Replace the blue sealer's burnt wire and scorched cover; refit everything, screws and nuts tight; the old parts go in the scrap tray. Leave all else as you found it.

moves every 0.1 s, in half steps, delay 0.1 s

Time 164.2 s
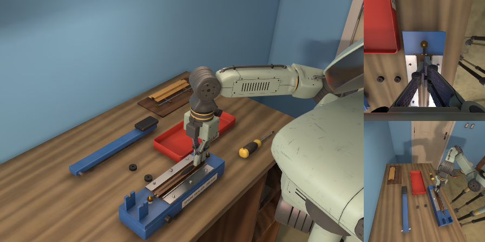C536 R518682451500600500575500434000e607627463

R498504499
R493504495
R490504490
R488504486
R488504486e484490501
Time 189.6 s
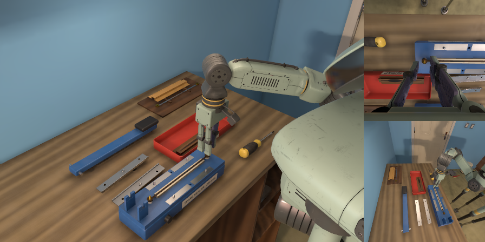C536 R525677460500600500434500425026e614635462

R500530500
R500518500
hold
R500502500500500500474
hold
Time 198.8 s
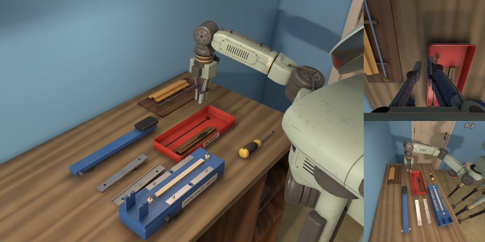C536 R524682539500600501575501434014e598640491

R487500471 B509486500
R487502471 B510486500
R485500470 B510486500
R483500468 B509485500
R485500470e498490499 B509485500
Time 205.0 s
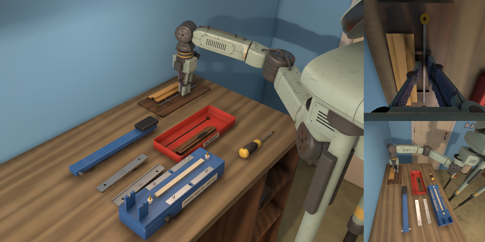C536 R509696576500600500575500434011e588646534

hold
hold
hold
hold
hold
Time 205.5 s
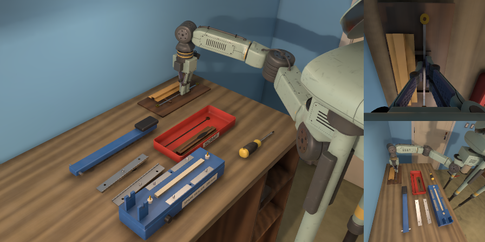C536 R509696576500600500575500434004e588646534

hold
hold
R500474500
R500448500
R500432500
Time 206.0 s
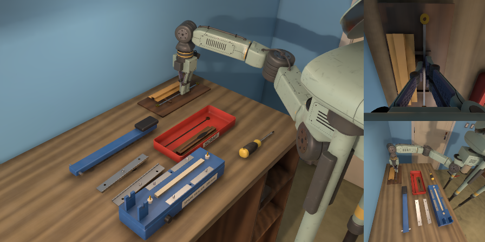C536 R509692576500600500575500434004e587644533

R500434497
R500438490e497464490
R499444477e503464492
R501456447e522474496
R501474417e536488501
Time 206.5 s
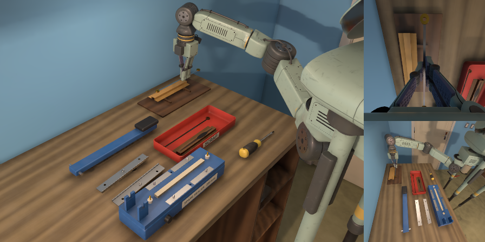C536 R509676572500600500575500434004e588635531

R501488392e539496504
R500496380e536496501
R501502375e530492499
R499502374e517496500
R499500374e508494499
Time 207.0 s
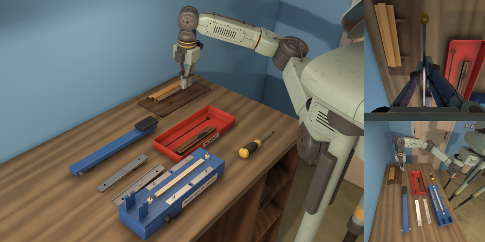C536 R509673542500600501575501434004e597633532

R501502375e501494498
R500500377e492490497
R499500378e488488496
R499500378e477486494
R500500377e469484492
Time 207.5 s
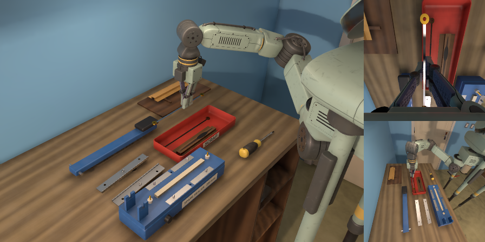C536 R509673509500600501575501434004e594630530

R499500374e461480489
R498500376e455478487
R500502377e450476484
R500500377e442474478
R500500377e425500481
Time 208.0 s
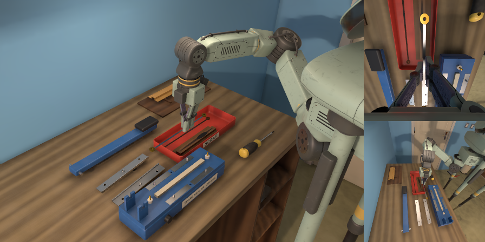C536 R510674476500600501575501434004e581623526

R499500374e413508477
R500500380e416494467
R500504387e410508465
R500520421e430524477
R500534463
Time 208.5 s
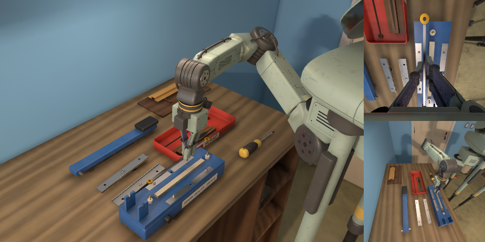C536 R510674444500600501575501434004e559625518

R501524488
hold
hold
hold
R502502504
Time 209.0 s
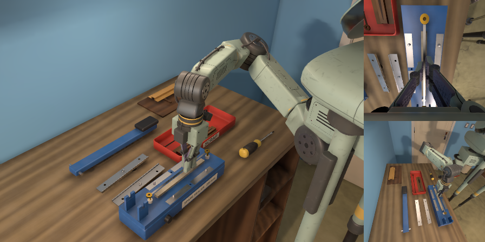C536 R510678442500600500575500434004e557627518

R503502507
R504502505
hold
R500504500
R500508500
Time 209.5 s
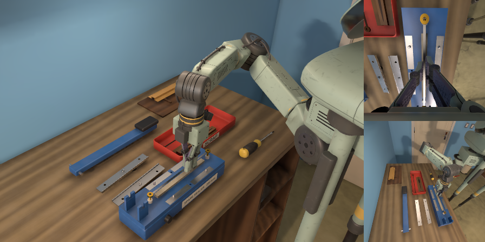C536 R510679443500600500575500434004e558627519

R500512500
R500512500
R500512500500500500500
R500510500
R500506500
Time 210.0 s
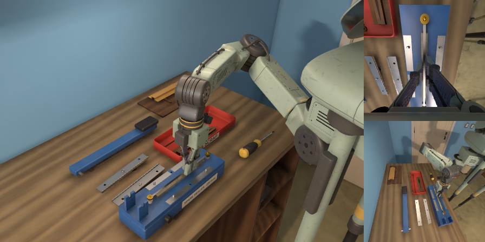C536 R510682443500600500575500434004e558629519

hold
hold
R500500500500500500510
hold
hold
hold
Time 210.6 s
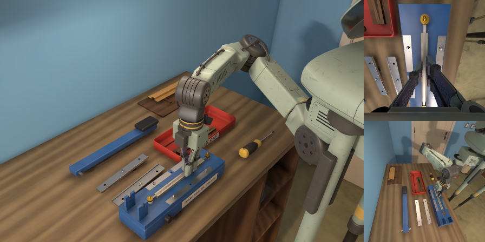C536 R510682443500600500575500434014e558629519

R500496500
R499470504
R498448516500500500518
R493456554e539494518
R490478596e560512533
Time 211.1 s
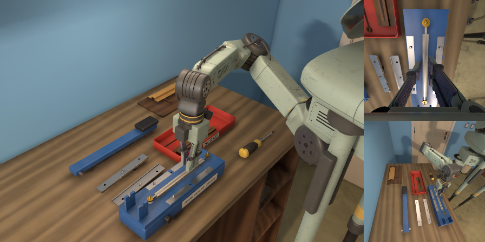C536 R510675445500600500575500434017e562627521

R487494618e568526539
R488500624e566530535
R488502627e563524528
R486502626e566496518
R486502623e559488510
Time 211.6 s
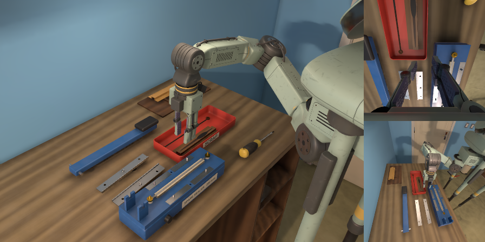C536 R507674478500600499575499434034e580632529

R487500628e549502511
R486500626e530514509
R486500626e521514508
R486500626e520490500
R485500627e511480495
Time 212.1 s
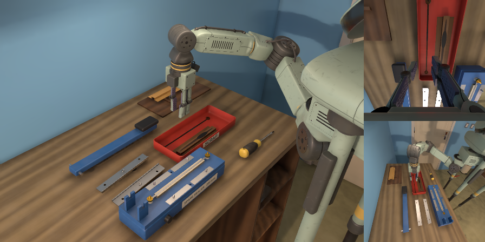C536 R503674512500600499575499434034e589633531

R486500626e500492497
R485500627e488502499
R484502629e477506498
R484500626e466506496
R484500622e453508493
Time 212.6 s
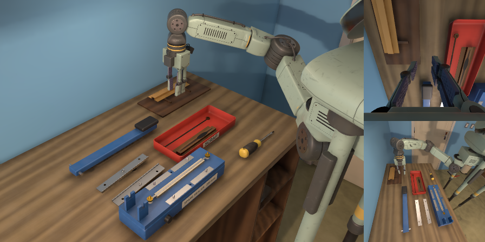C536 R499674546500600499575499434034e585633530

R484502622e442506488
R485508614
R484510604
R489526571
R494544533
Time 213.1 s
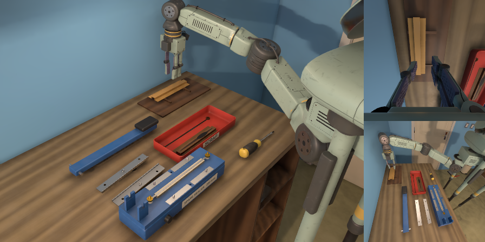C536 R496675576500600498575499434034e567636526

R496540509
hold
hold
hold
R498522499
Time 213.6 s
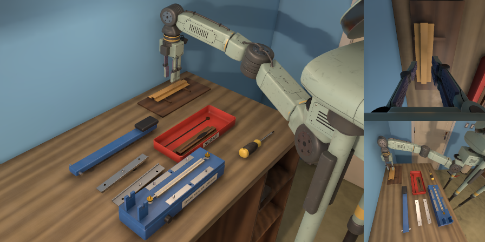C536 R496681578500600500575500434034e567639527

R497544498
R497550498e511518508
R497540498
R497532498
R498530499
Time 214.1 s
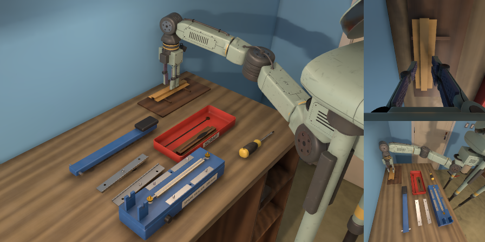C536 R495691578500600500575500434034e569643528

R500520500
hold
hold
R500500500500500500483
hold
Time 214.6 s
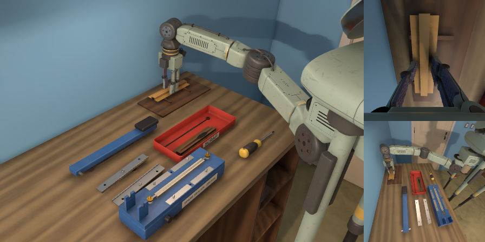C536 R495695578500600500575500434033e570645529

hold
hold
hold
hold
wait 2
R500472500
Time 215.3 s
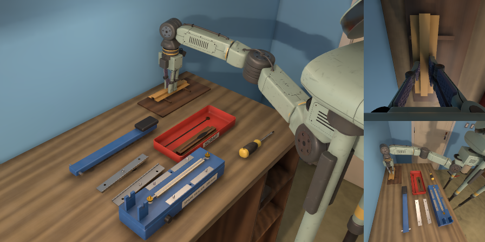C536 R495695578500600500575500434018e570645529

R500446500
R500432500
R501434496
R500438483
R502446462e520466500
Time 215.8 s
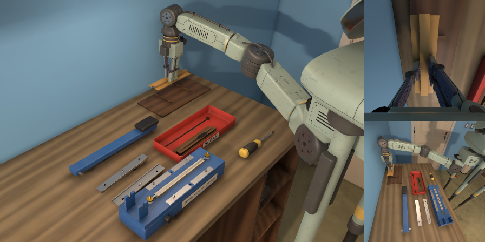C536 R495678576500600500575500434018e568638526

R505466427e553474511
R507486397e566484518
R509496381
R509498374
R509500371e540496506
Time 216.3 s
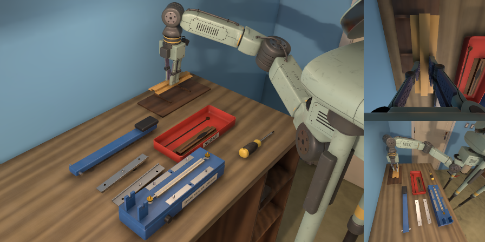C536 R497673550500600501575501434018e583633530

R510502372e528492503
R509502374e517492500
R508502373e508490499
R508500375e500490497
R509500371e489488495
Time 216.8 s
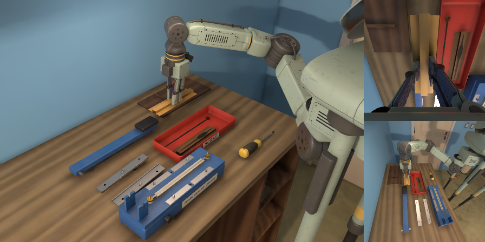C536 R499674516500600501575501434018e587630530

R509500371e479488492
R508500373e473486490
R509500374e466482486
R509500371e458480483
R508500373e449480478
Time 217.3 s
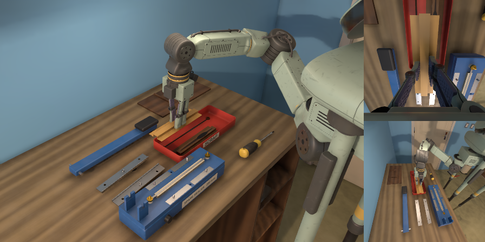C536 R502673482500600501575501434018e580625526

R509500371e441484475
R509500371e424506475
R508500373
R508502375
R507506384e418508456
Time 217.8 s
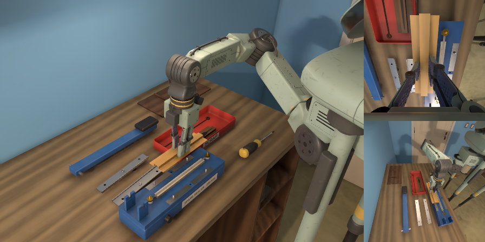C536 R504674448500600501575500434018e560623518

R506522423e437526472
R503538465e469528492
R500528490
R500510497
hold
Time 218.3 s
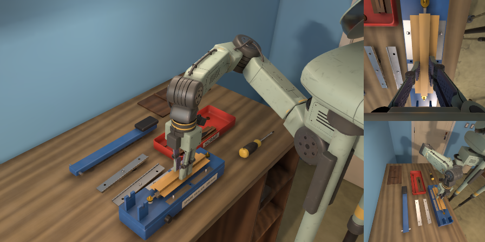C536 R505679437500600500575500434018e551627514

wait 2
R498500499
R498502499
R498506499
R500510500
R500512500
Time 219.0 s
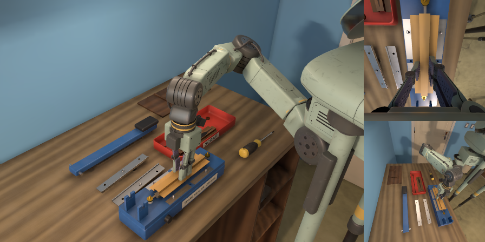C536 R505680437500600500575500434018e551628514

R500512500
R500510500
R500510500
R500508500
hold
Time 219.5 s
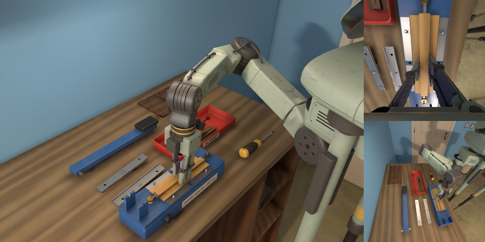C536 R505683437500600500575500434018e551629515

hold
R500500500500500500511
hold
hold
hold
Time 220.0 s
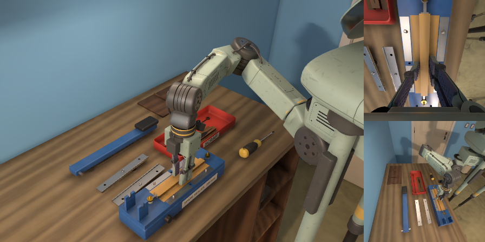C536 R505683437500600500575500434029e551629515

hold
R500482500
R497456500500500500482
R471448506503500500500
R435462515504500498500e477482474
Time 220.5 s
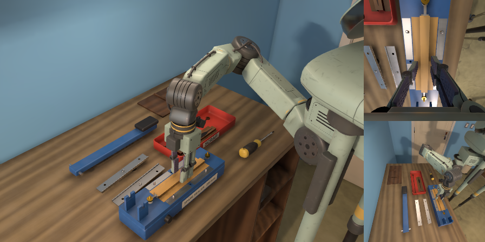C536 R504677437500600500575500434025e550627513

R405478523503500495500e463490466
R390492527505500496500e454502462
R384500528505500496500e447508454
R381502528505500496500e444510448
R391514525506500499500e447512447
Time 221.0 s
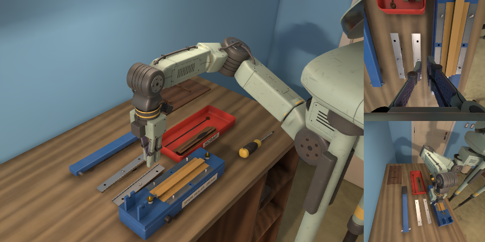C536 R477673443505600503575499434011e537627501

R405534523506500499500e452522453
R437550516e467526471
R470556508
R493542503
R500520500
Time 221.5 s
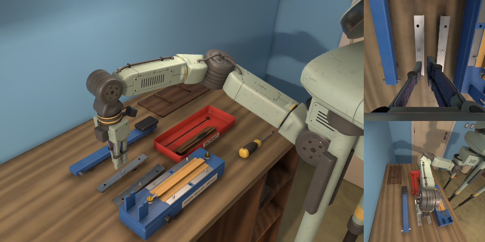C536 R460683447506600506575499434011e530633495

hold
hold
R500502500
R502520501
R502538504
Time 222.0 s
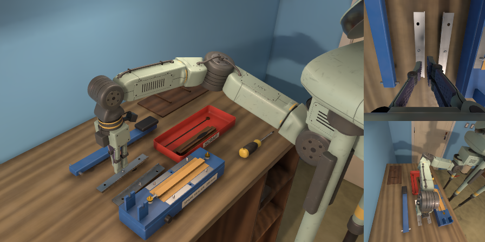C536 R460686447506600506575500434012e530634496

R502542504
R502536501
R500532500e497508500
R500530500
R500516500
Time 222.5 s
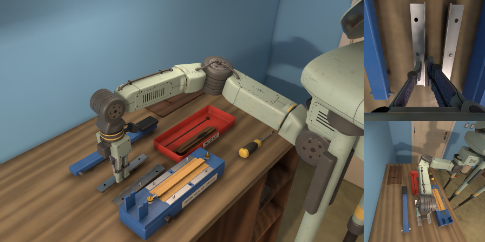C536 R460696448506600506575500434011e530638497

R500506500
hold
R500500500500500500488
hold
hold
hold
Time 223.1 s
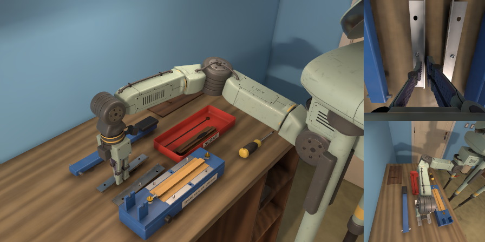C536 R460697448506600506575500434004e530639498

hold
hold
hold
hold
hold
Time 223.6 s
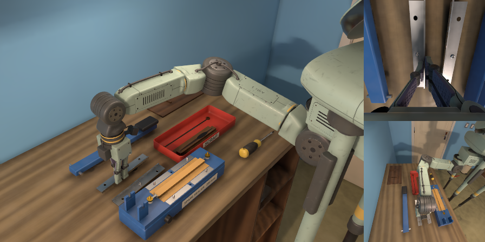C536 R460697448506600506575500434002e530639498

hold
hold
hold
hold
R500474500
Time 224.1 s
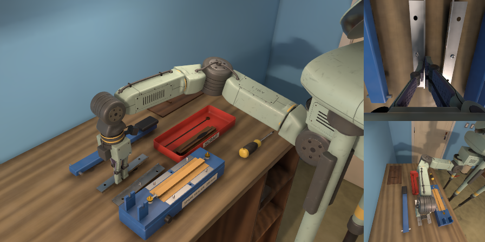C536 R460697448506600506575500434002e530639498

R500448500
R500434500
R501434498e503466490
R507434497e506464492
R516440494e511468498
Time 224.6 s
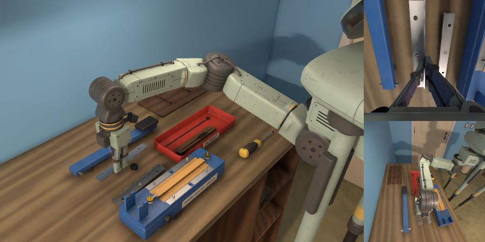C536 R460683448505600506575500434002e531631496

R544454487499500502500e523476516
R572468475498500503500e537478534
R595484470495500504500e546484545
R609496465493500503500e549490548
R614502464493500503500e549494545
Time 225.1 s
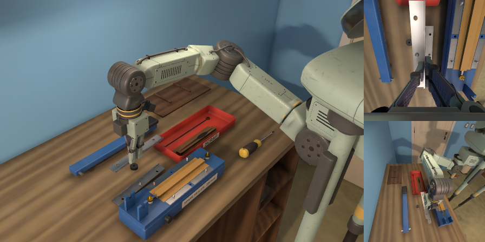C536 R478673442502600504575501434002e541626505

R607504464493500503500e543494536
R573518476
R538532488
R513524495498502499500
R504510498
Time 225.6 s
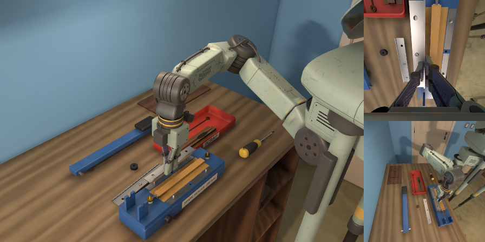C536 R497678436500600501575500434002e547627511

hold
hold
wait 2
R498502499
R498506499
R500510500
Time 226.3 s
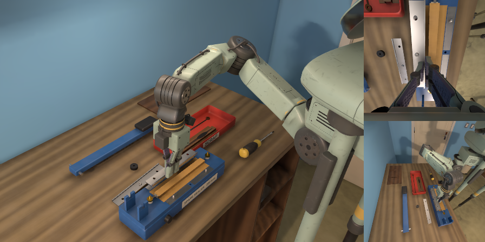C536 R497678436500600500575500433002e547627511

R500512500
R500512500
R500510500
R500508500
R500504500
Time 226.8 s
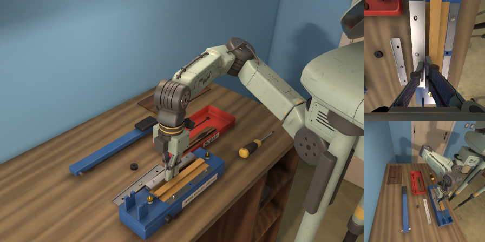C536 R497681436500600500575501433002e546629511

hold
hold
R500498500500500500510
R500494500500500500506
R497472500
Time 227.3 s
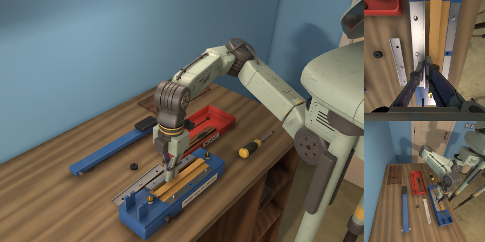C536 R497681436500600500575500433010e546629511

R489454502
R456460503502500497500e481480474
R421480507505498493500e460486456
R398492508506498495500
R395502509508500496500
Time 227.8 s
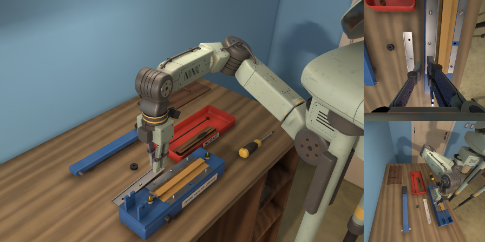C536 R482673437503600503575499434012e539625503

R407524510507500497500
R427546506504500498500
R460554504503500500500e479522485
R486550502
R499530502
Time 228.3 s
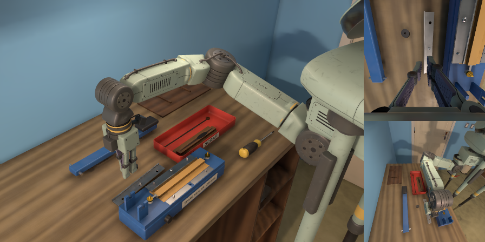C536 R467683438506600506575500434012e530631495

R502512501
hold
hold
R502520501
R502540501
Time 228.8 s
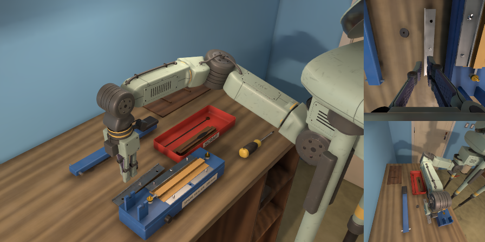C536 R467686438505600507575500434012e530633496

R502544501
R503536500
R503532500e499508502
R500528500
R500518500
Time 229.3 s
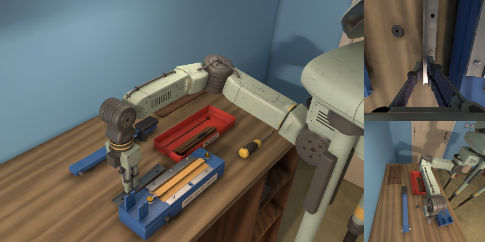C536 R468696439506600507575500434012e530637497

R500506500
hold
R500500500500500500488
hold
hold
hold
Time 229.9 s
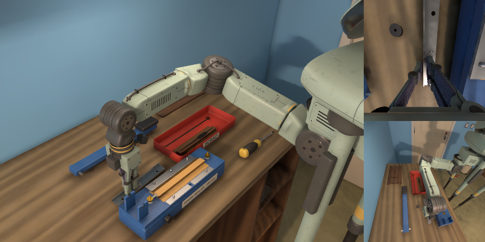C536 R468697439505600507575500434003e530637497

hold
hold
hold
hold
hold
